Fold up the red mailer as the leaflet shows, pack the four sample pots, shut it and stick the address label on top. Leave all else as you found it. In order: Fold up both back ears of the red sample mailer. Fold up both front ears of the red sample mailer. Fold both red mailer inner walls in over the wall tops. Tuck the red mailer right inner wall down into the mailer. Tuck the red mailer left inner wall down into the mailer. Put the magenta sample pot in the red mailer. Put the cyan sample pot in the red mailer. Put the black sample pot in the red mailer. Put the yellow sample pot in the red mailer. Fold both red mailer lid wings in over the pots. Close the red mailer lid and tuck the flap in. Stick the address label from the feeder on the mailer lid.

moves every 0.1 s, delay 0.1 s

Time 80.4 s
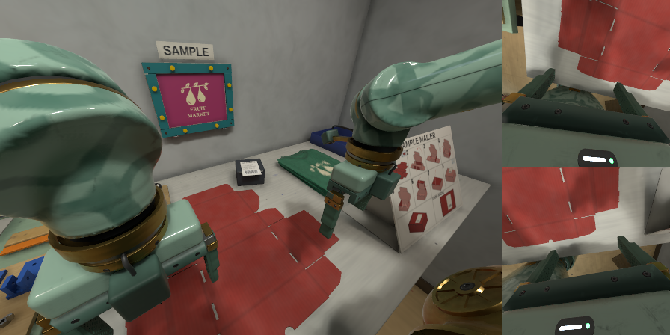C530 R544565312500600501583500556110e599485271 L473564275500600499583500556110e406514248 E466531

hold
R500497499 L500497499
R501492499e502493499 L501492499e502488495
R501486498e503486500 L501485499e504478491
R501480498501500500500e503480500 L501479498501500501500e505473489
R501475499e502478498 L500475498e505471488
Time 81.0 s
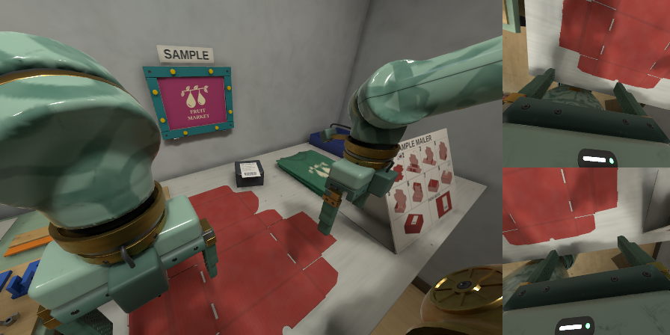C530 R543564314500600501583499556110e598485273 L471563277500600500583500556110e406511247 E466531

R500475500e502478499 L500475499e505472489
R500478499500500501500e502479500 L500478500e504476491
R500479499e502479501 L500479500e504477491
R500479500e501478502 L500479500e504476491
R500479500e500478502 L500479499e504476492
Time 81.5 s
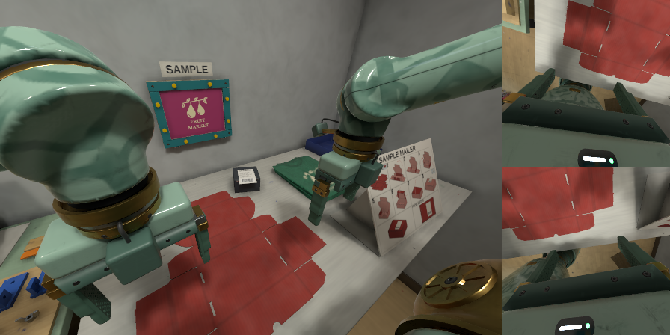C530 R540564318499600501583500556110e596485278 L468562282500600500583500556110e405508246 E466531

R500479500e500479502 L500479499e504478492
R500479499e501479502 L500480500e504478493
R500479499e500478502 L500479500e504477493
R500479500e500478503 L500479500e504477493
R500478500e500478503 L499479500e504477493
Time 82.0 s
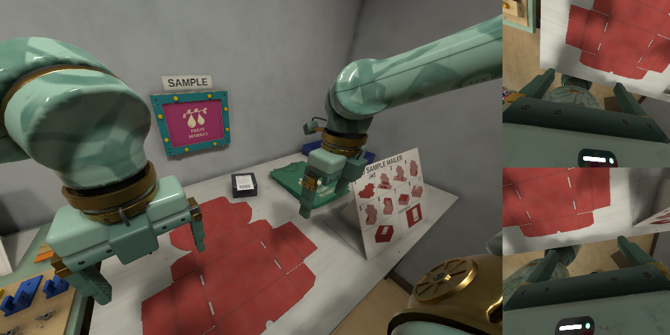C530 R537564323499600501583500556110e593486284 L465563287500600500583500556110e404509247 E466531

R500479500500500500500e500478503 L499479500e504476493
R500482500e499479505 L500481500e504478494
R500487501e499482506 L500487500500500499500e503483496
R499494501500500500500e499491505 L499494501
hold
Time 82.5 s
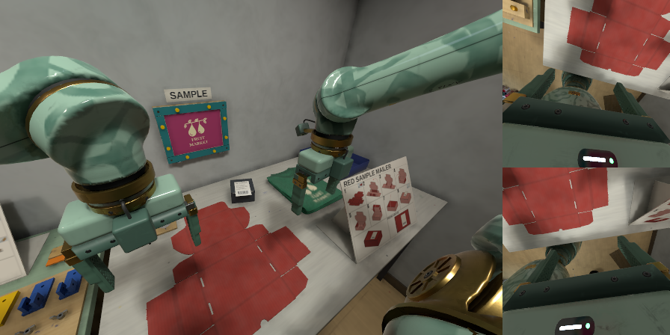C530 R534567327500600501583500556110e591485289 L463566290501600499583500556110e403508248 E466531

hold
R501498499500500500500
R501498499
L501499499
B499497499
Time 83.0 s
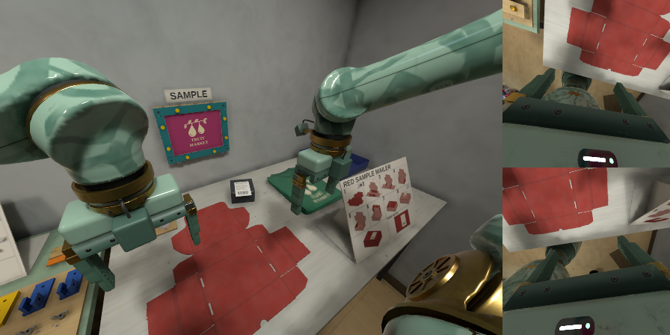C530 R534566327500600501583500556110e591485289 L463565290501600500583500556110e404508248 E466531

B497491498
B495483497
B492476496
B490470495
B489464493
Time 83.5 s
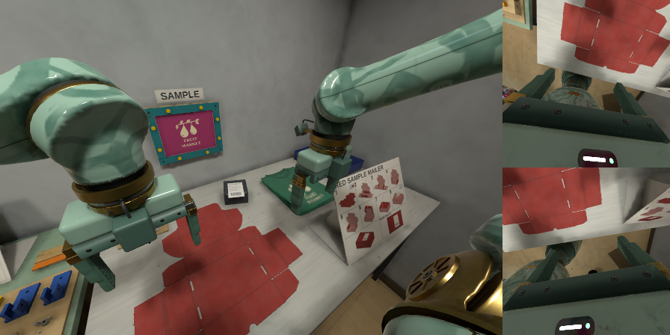C530 R534566327500600501583500556110e589485289 L463565290501600500583499556110e402508247 E466531

B488461493
B487461493
B487461493
B489464493
B490468494
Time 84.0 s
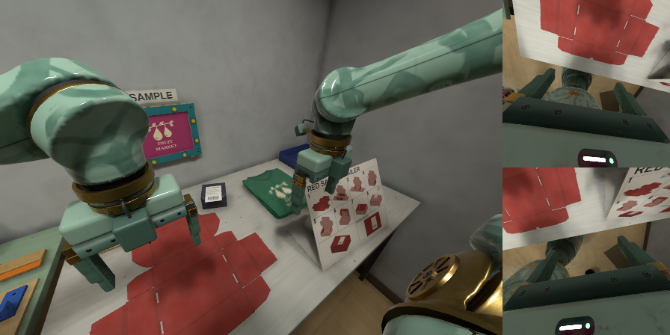C530 R534566327500600501583500556110e590485289 L463565290501600500583500556110e403508248 E466531

B491473495
B494480496
L499500498500500500500 B497489498
hold
L497500499
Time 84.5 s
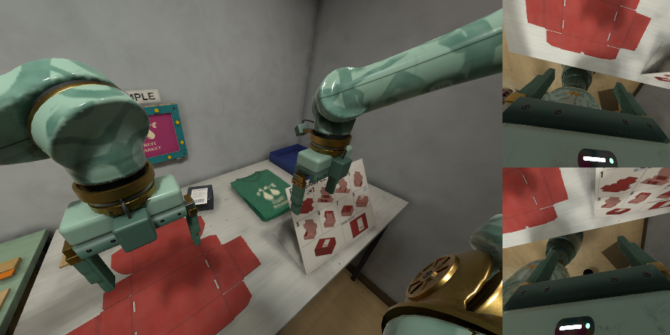C531 R534566327499600501583500556110e590485289 L463566290500600499583500556110e403508247 E466531

hold
hold
hold
hold
hold
